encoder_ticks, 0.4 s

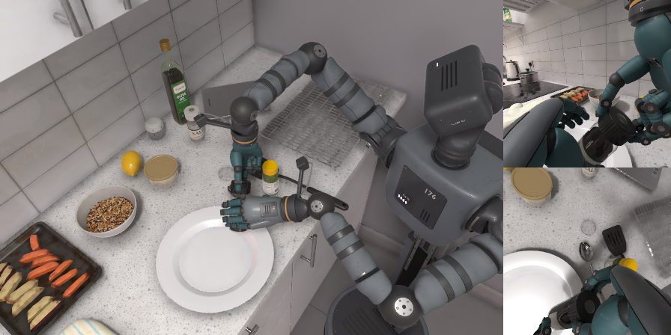R joints -23 132 28 93 126 -85 147, 440 -293 182, 38 47 -80, -45 -66 -60, 42, tips 15 18 124, 24 74 125, 6 76 125, -10 43 56, -22 42 51. L joints 73 -2 -71 94 22 -61 91, 462 -251 150, 16 -68 -72, -91 18 -37, 72, tips 15 -3 125, 21 -91 126, 4 -90 125, -12 -91 122, -27 -92 108. Torso joints 841. Camera 705 294 947, -31 -60 -74, -85 52 -6
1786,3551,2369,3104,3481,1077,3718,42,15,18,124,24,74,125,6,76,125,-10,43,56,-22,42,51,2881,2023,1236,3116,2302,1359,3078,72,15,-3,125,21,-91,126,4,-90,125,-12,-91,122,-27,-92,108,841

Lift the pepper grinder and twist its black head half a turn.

1788,3550,2371,3104,3482,1077,3718,27,17,51,114,22,59,121,5,58,119,-10,44,55,-21,41,52,2912,1997,1187,3072,2295,1385,3121,73,15,-3,124,21,-91,125,4,-90,125,-12,-91,122,-27,-92,108,841
